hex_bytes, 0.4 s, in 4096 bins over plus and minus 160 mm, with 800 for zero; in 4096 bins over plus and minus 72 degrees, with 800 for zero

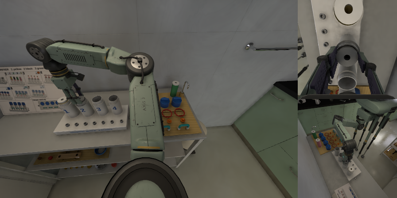R -383 377 388, 0 100 0, -9 0 100, 45. Base. Head -5 45. Camera 548, 0 71 71, 100 0 0

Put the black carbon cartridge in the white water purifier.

800800800800800800840800800800800800
